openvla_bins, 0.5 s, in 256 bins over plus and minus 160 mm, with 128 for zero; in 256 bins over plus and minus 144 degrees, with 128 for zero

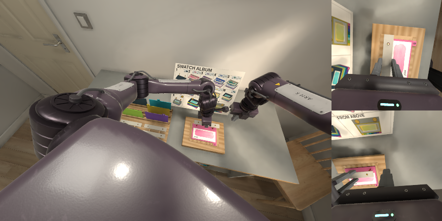R 383 46 674, 1 52 85, 98 17 -12, 0. L 245 77 719, 26 55 79, -21 83 -51, 26. Base. Head 39 58. Camera 752, 0 -52 -85

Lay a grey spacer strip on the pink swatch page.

128 128 128 128 128 128 0 129 144 153 128 128 128 95 128 128 128 128 128
